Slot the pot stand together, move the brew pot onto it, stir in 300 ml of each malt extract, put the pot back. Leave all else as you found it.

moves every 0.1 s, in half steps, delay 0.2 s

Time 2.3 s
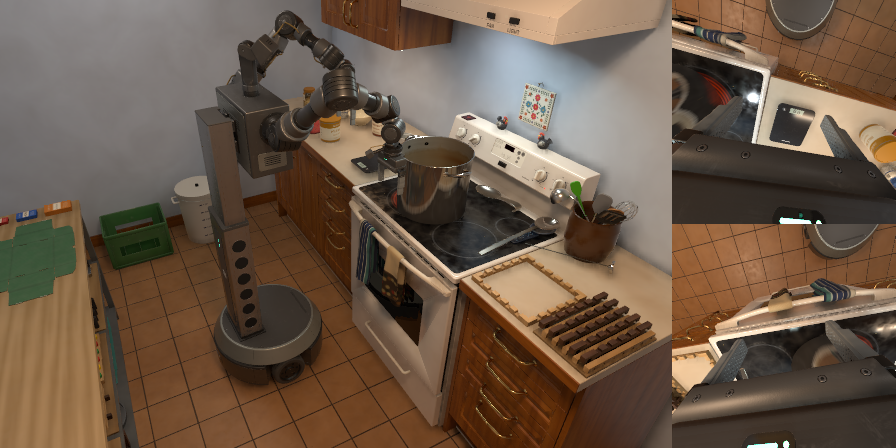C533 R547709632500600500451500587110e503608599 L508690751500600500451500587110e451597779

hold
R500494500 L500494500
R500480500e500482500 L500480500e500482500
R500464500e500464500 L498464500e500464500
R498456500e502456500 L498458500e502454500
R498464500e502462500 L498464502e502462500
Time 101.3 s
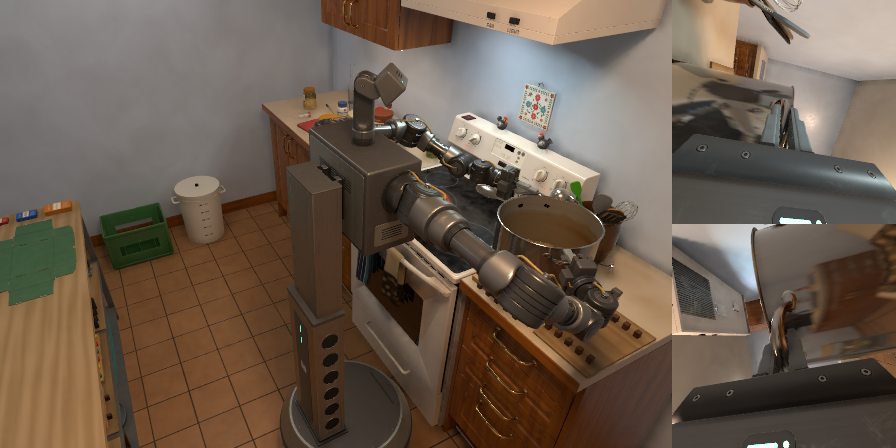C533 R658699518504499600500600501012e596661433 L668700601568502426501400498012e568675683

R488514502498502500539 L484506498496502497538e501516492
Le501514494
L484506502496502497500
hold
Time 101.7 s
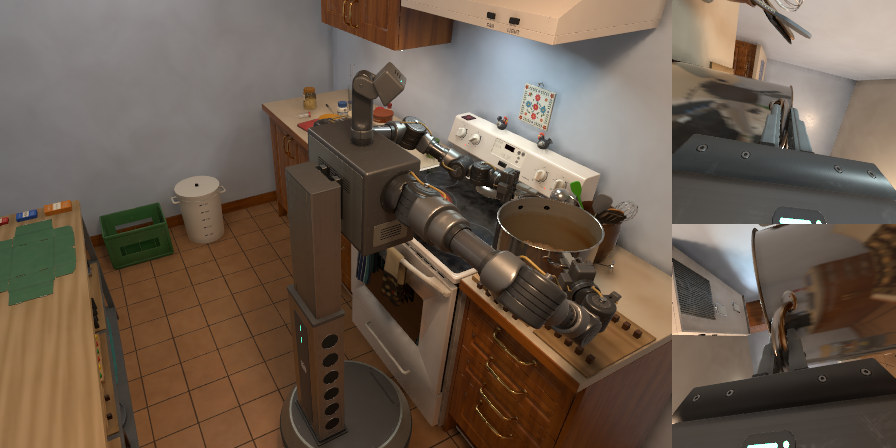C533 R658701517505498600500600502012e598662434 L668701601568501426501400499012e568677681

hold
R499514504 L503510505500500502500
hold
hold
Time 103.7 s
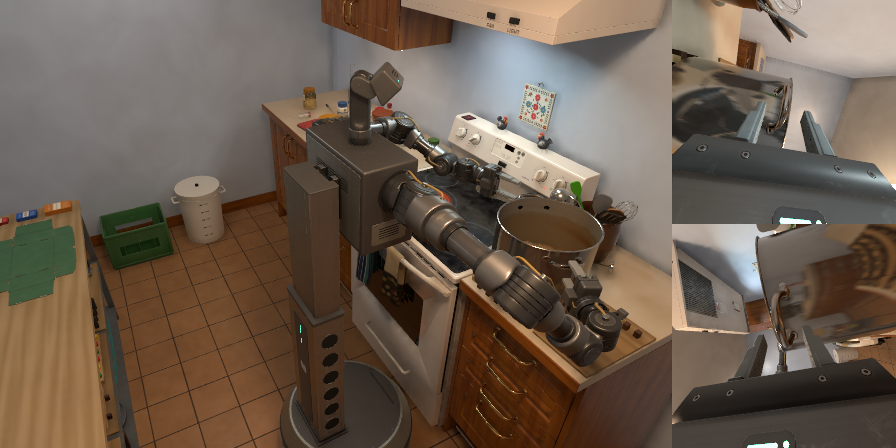C533 R656703503506500600500600500051e596661433 L656702612567500426500400500050e559676693

hold
hold
R502498500
hold
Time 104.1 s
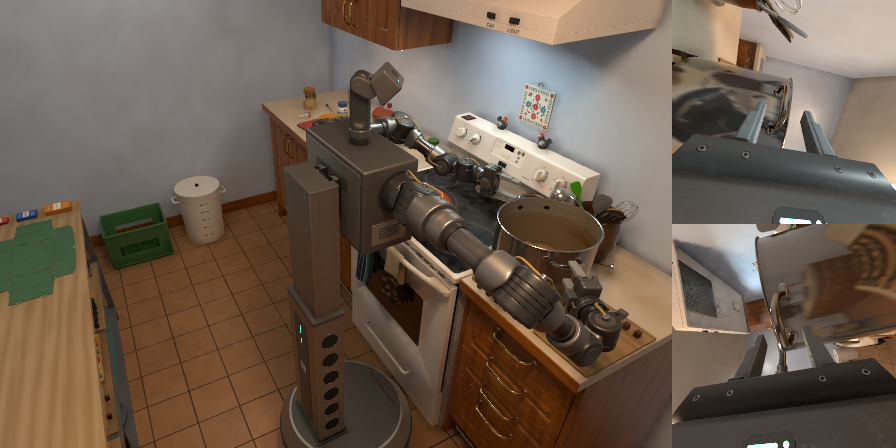C533 R656703503506500600500600500051e596662433 L656702612567500426500400500050e559676693

hold
hold
R502496502499500494500 L496506514498496500503
R506494503498502486504 L491512531494490497506
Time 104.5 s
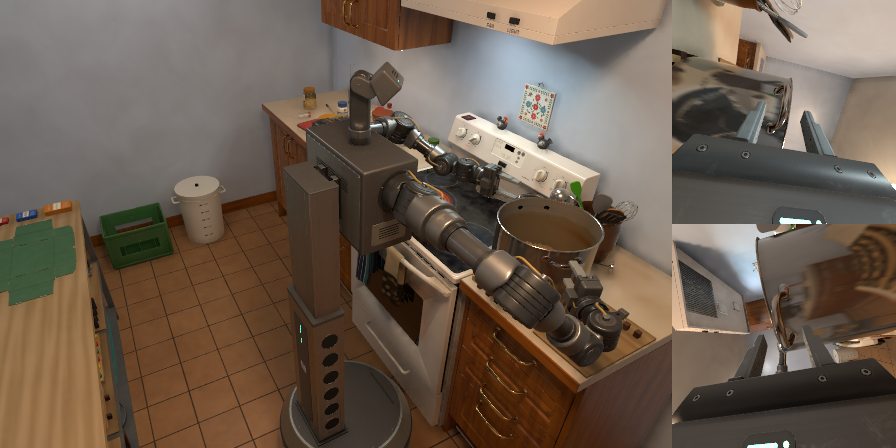C533 R656703503506500600500600500051e596662433 L656702612567500426500400500050e559676693

R511490506498506473500 L485522556491484495500
R515484506498508463509 L480528578487478494506e455542530
R521478509497510451500 L473532607486468496500e439546539
R524474514495512441507 L470532629488462496507e426544545
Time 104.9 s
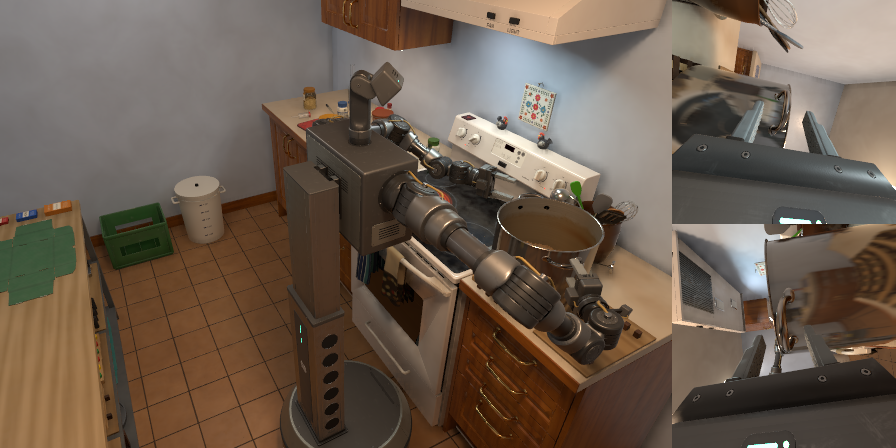C533 R658701504508500600513599499060e595661433 L654705620573495432497400505061e556680696

R527470522495512430500 L470526645490458498500e422532547
R524464530491510424509 L469520651494456501507e424516545
R515456545492502420500 L466514655499454504500e424502545
R504450563494494422510 L466510657503454505507e425492543
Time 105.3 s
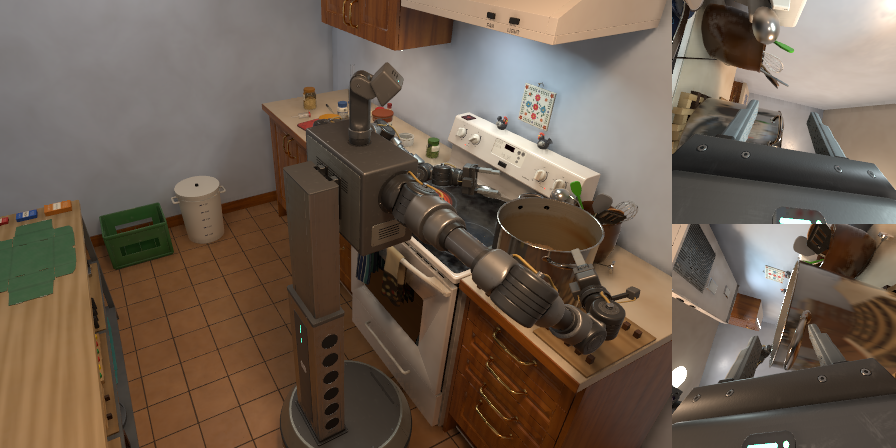C533 R663696507515499599554584493073e594660432 L648711647588489454494401511075e542688705

R490448592495482430500 L462504654507456507500e429484540
R476446614497472441510 L460500654511456508507e434476536
R462450630498466459500 L454496655515454510500e432472534
R455460637497462477508 L450494654516454513507e435470530
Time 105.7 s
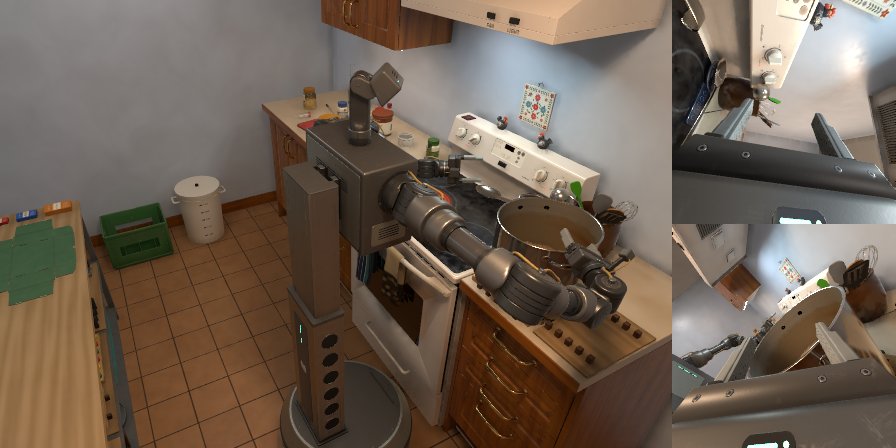C533 R664686522507497600589545495092e596659433 L641713679599494484495400506089e527687714

R452470638497464491500 L445490649518456513500e437466527
R450480640496466499505 L439486648520456513507e438468523
R450490640493472505500 L431486643522456517500e436466521
R450496640491478505500 L424482642522456517506e439466517
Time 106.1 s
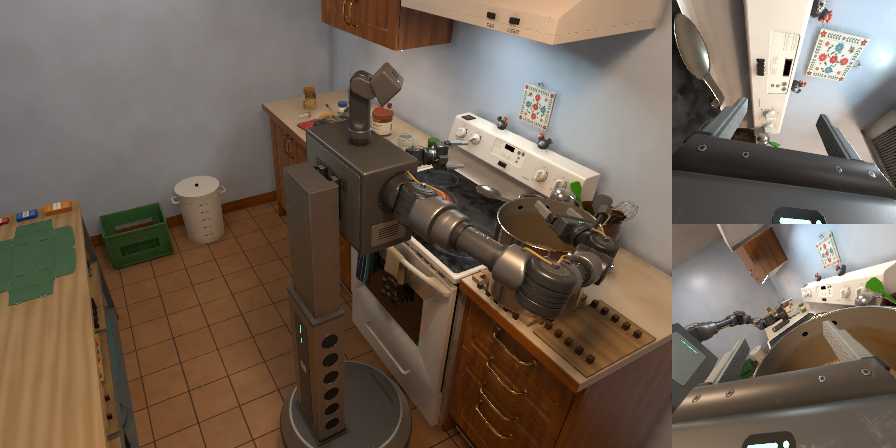C533 R655678550481499598593532518109e609663441 L631712710599502516504400493103e513681720

R448500640492484501500 L416480637523456520500e439464515
R448504640492488497500 L411478632523456522500e440466511
R448508638493490493500 L406476627525458524500e440472509
R450508638496494487500 L400470622525460524500e439470505
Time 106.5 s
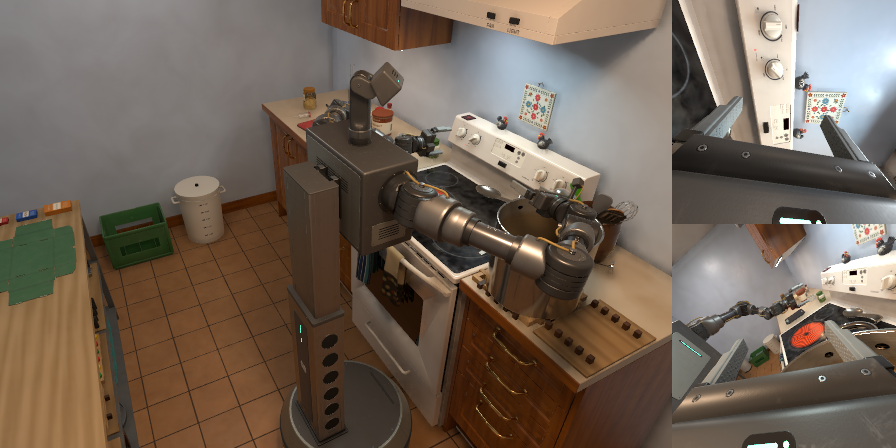C533 R645678579466504594589535531109e625665457 L615708739588510546521404481110e500673724

R450514640497496481500 L393472617522460526500e439472503
R450514638498500475500 L388468610522462526500e439474501
R451516636498502471500 L383468605522462528500e438478497
R454516630501504470500 L378464599520462527500e438478495
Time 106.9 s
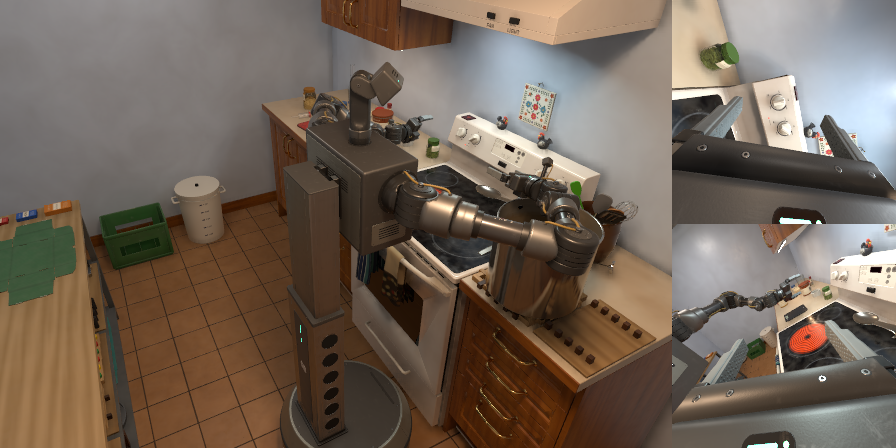C533 R636679605462509592590528534109e638666479 L598703761572513568540412474110e487667726

R461514609502504474500 L379464589518466527500
R470512588501504478500 L382466581516468527500
R480510562500504484500e507488562 L397468567514472524500
R488506541500504488500e503490543 L415472552511478520500
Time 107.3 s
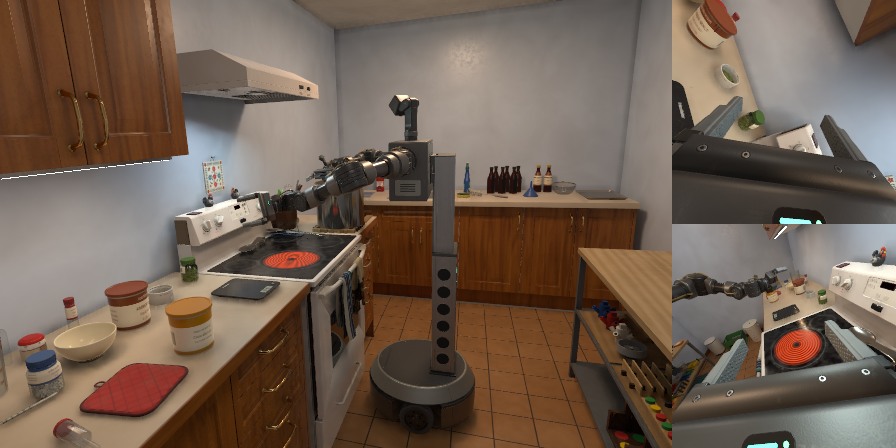C513 R475561780458518411410508544109e555544885 L405574635405513472471428563110e515542608

R490502483e486494488 L517480430485484496500
L510486457490490497500
L504492479
L502496493
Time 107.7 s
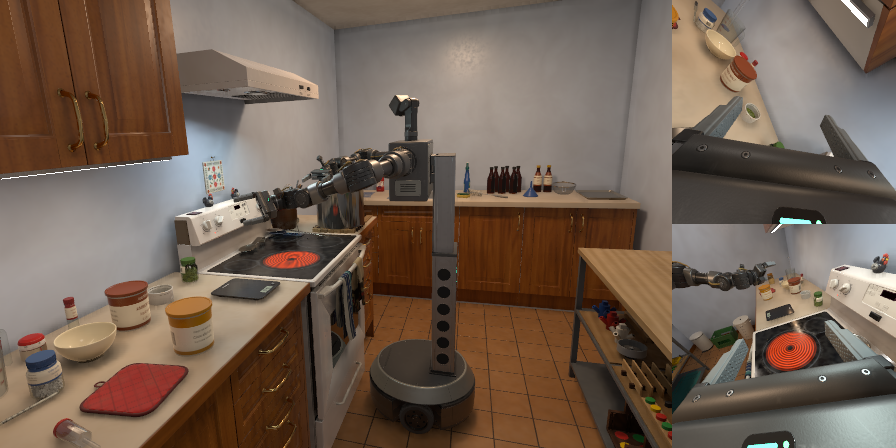C513 R471562773455520413411501546109e547543879 L409570616410512457460439568110e522540603

L500500500500498500500
hold
hold
hold
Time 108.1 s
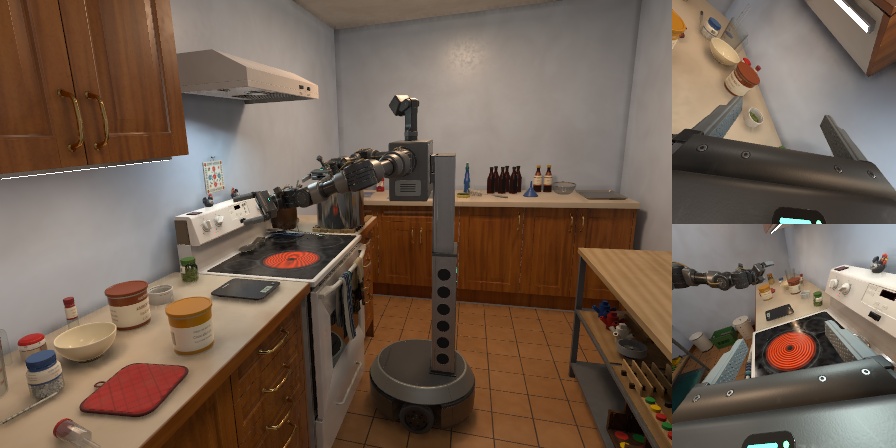C513 R471562773455520413411501546109e547543879 L410569614411511455458440568110e523540602

hold
hold
R503500500
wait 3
R496504498505500504500
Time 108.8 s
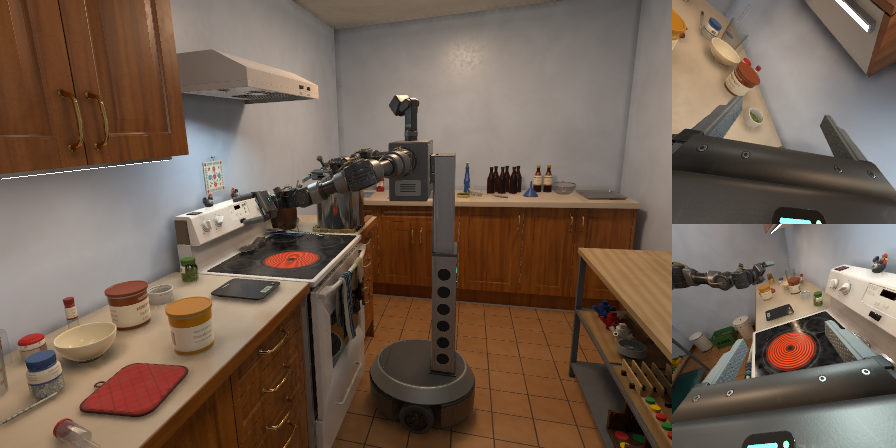C513 R471562773455520413411501546109e547543879 L409569614411512455458440568110e523540603

R492508496512498509500
R487514492519496516500
R483522490527494520500
R476528491538492527500
R469530498547492532500
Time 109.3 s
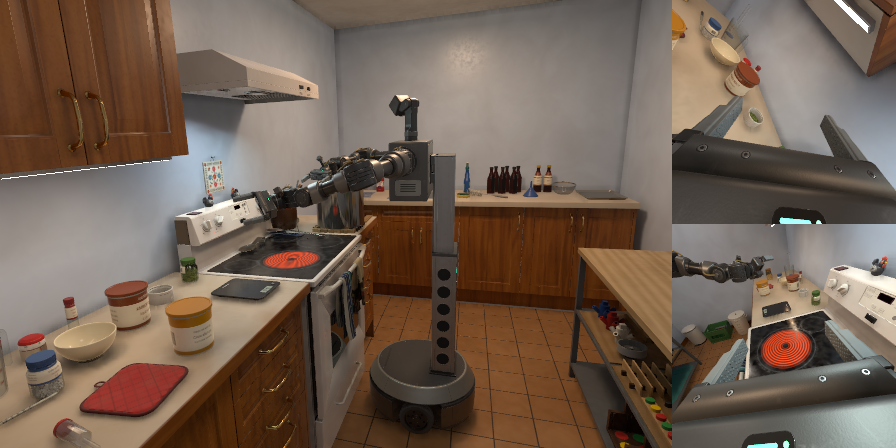C513 R470564772455524414411493544109e545541878 L410569614411511455458440568110e523540603

R462530509553490538500
R456524521557490540500
R454516535560490540500
R452508546560492540500
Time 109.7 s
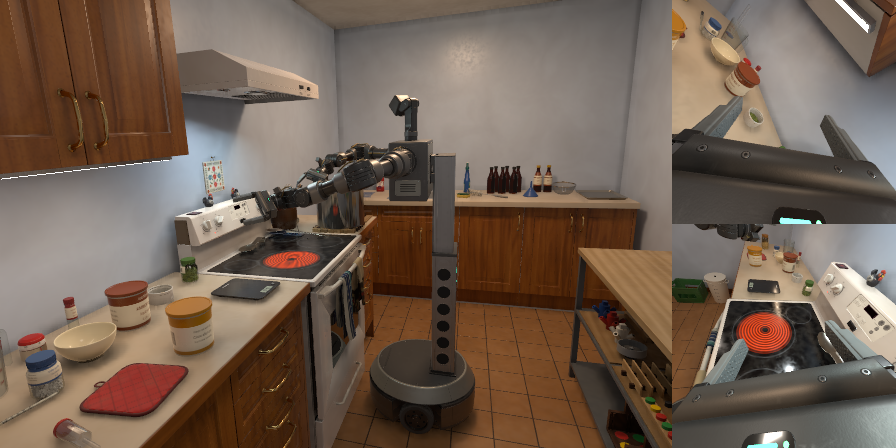C513 R464570772453540421413461532109e540533872 L409569614411512455458440568110e523540603

R452500553558492537500
R453490558552492533500e496436475
R460484553543494528500
R468482547537496522500
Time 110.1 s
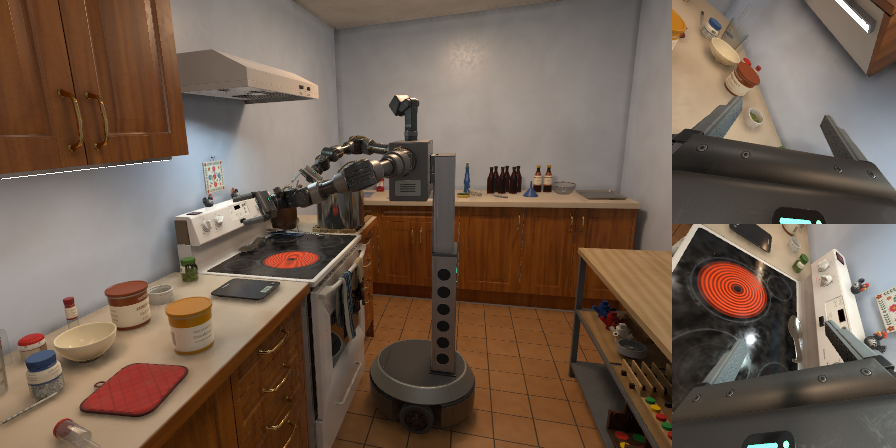C513 R454572781445556438427431503109e537520866 L409569614411512455458440568110e523540603

R478486534526498515500
R486488521517498510500
R493496510
R498498504
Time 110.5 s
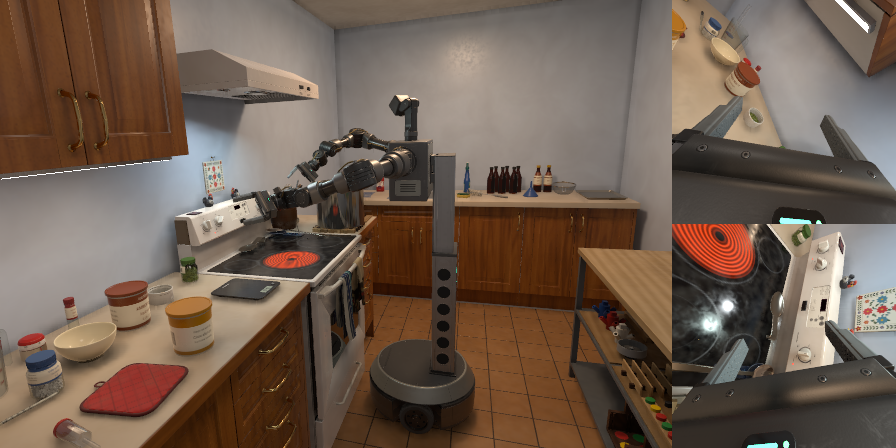C513 R447569790437561452440423480109e537511863 L409569614411512455458440568110e523540603

hold
hold
B500500502
R500500500501500502500 B500500506
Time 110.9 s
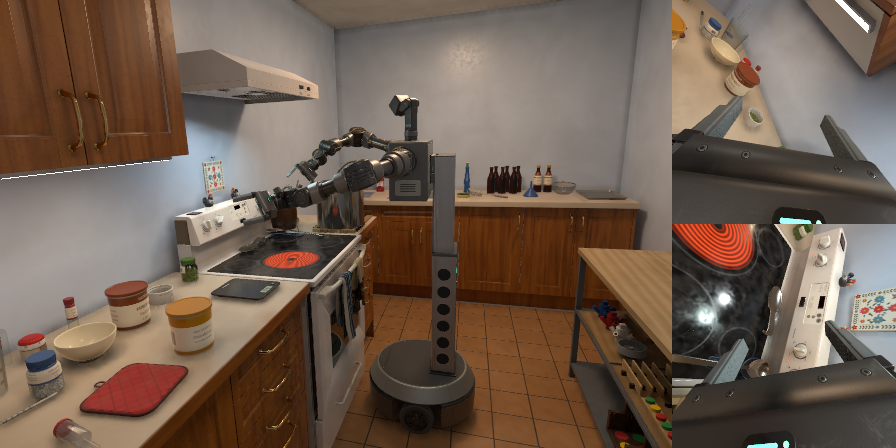C513 R446569791436562454441422477109e537510863 L409569614411512455458440568110e523540603

B500500513
R502500499500500500500 L502500499 B500500521
R502498496 B500500528
L502500496 B500500534
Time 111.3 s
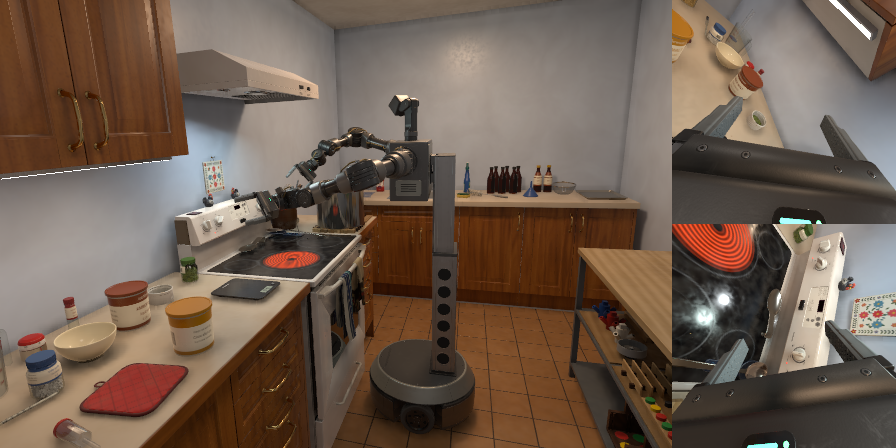C513 R445569788437562452442422476109e535510862 L413569610413511453456440567110e525540601

R499498496 L502500496 B500500540
L503500498 B500500546
B500500551
R502500499 B500500557
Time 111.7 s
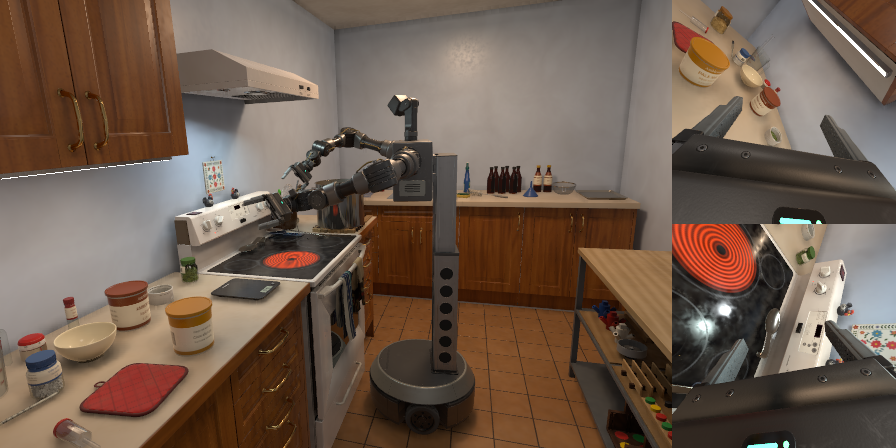C513 R441569769443562446445422470109e523510854 L428569589418511444449440562110e540540594

R502500499 L502500499 B500500562
B500500567
L503498498 B500500571
B500500575
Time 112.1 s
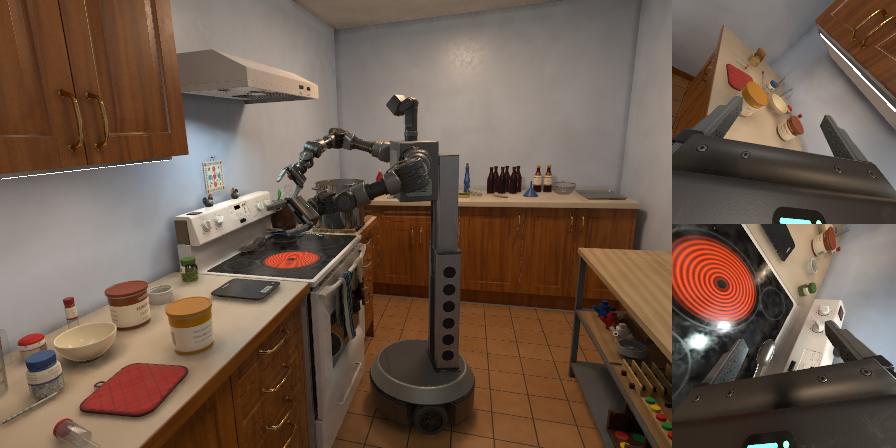C513 R438569740453562437451422461109e506510838 L458569560429512430439440552110e565540585

B500500579
R502498499 B500500581
L503500500 B500500582
B500500584
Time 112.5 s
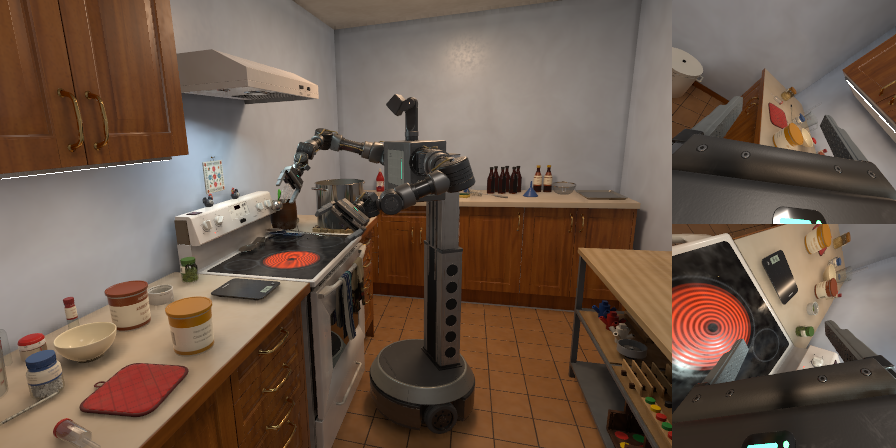C513 R443569701469562428461422451109e487510813 L503569531447512416429440537110e601540579

B500500586
B500500585
B500500585
B500500585
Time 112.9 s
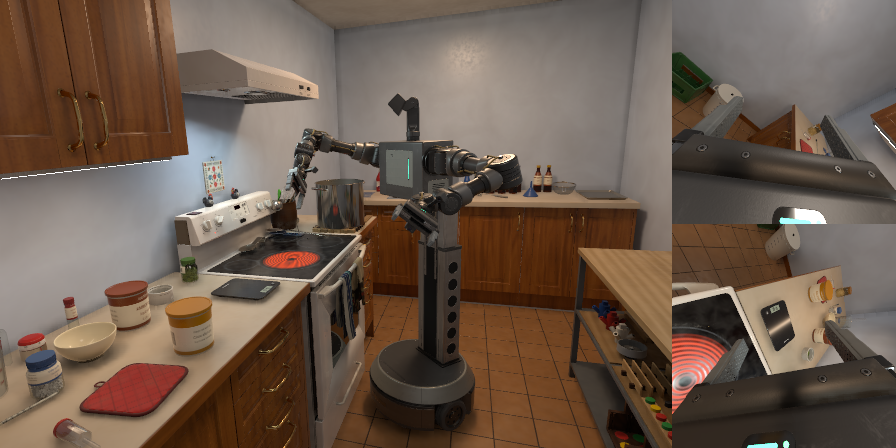C513 R458569661488562422475422442109e473510781 L559569511469512406422440518110e642540583

B500500584
B500500582
B500500580
B500500577
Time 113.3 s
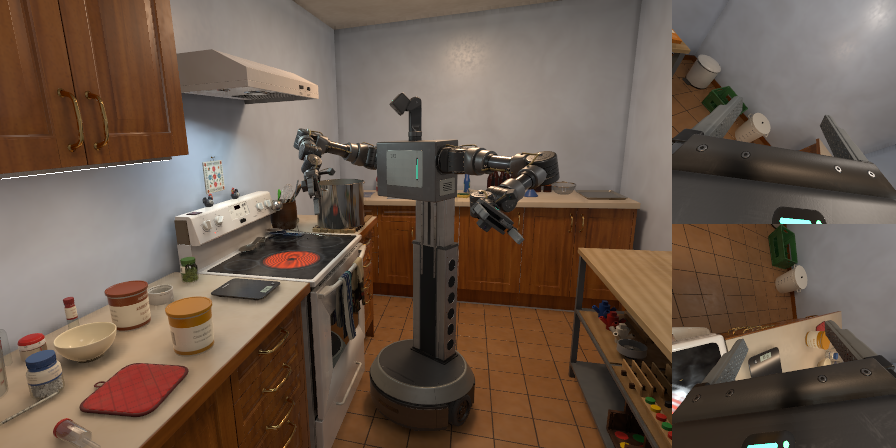C513 R483569627508562422490422438109e467510745 L618569506494512401420440498110e681540597

B500500574
L498498501 B500500569
B500500565
R497500502 B500500561
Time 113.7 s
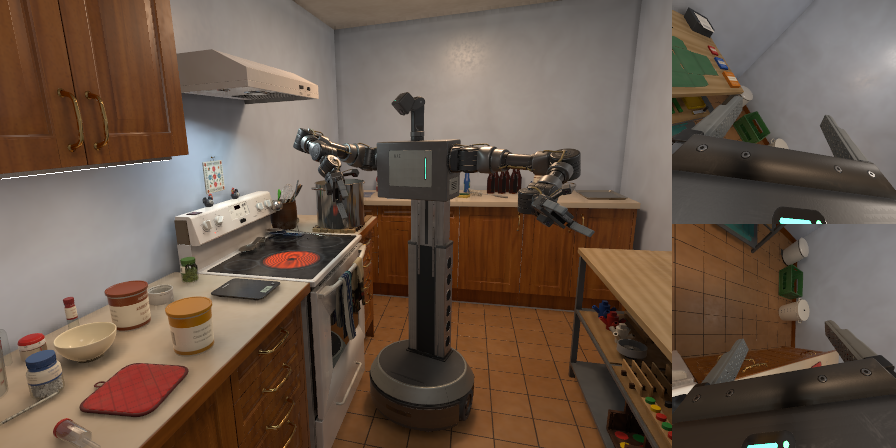C513 R512569601525562426504422437109e470510713 L671569515517512402423440480110e712540618

L498498501 B500500555
B500500549
L497498500 B500500543
R497500502 B500500537
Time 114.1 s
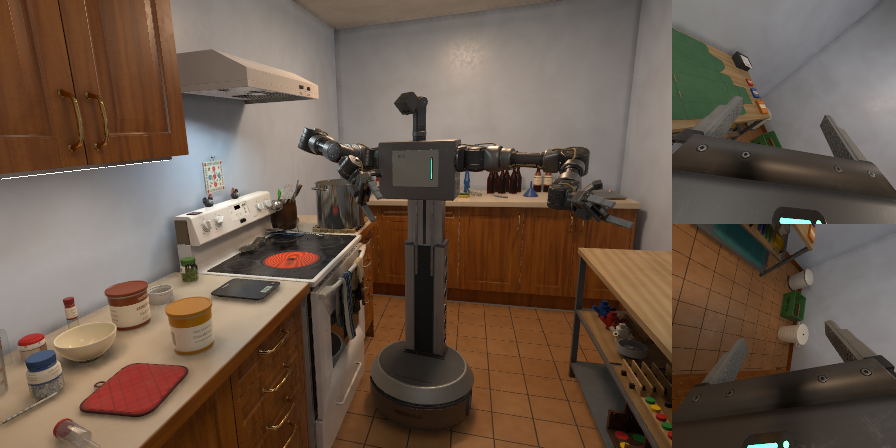C513 R536569588537562430514422439109e477510688 L706569528532512406427440468110e733540639

B500500531
L496500501 B500500524
B500500518
R496500501 L494500499 B500500511
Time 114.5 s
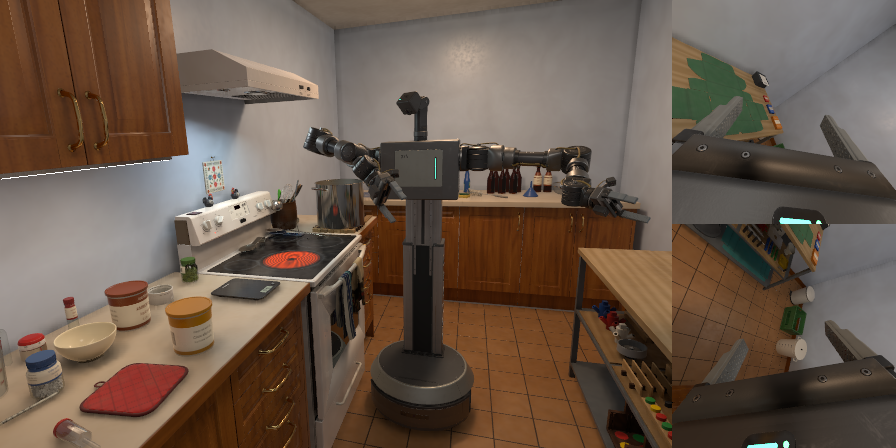C513 R555569581545562435522422441109e484510674 L731569542543512411431440459110e744540654

L496498498
B504500500
B510500499
B518500499
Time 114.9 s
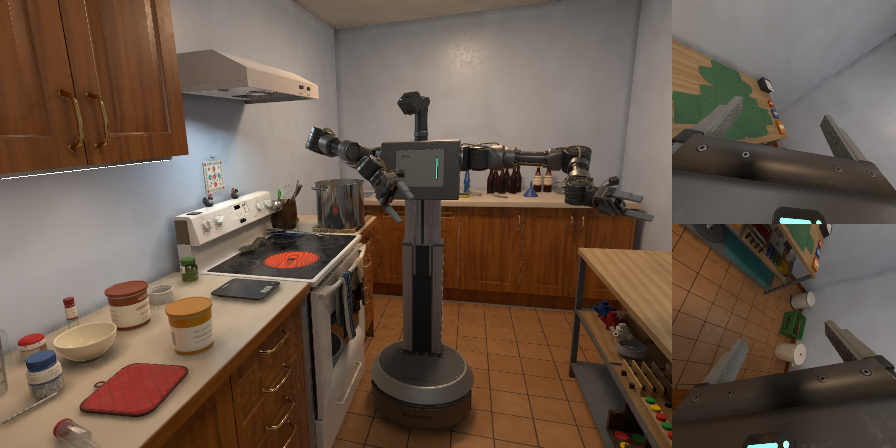C513 R559569579547562437523422442109e486510670 L736569545546512412433440457110e747540659

B525500499
B531500499
B537500498
B542500498
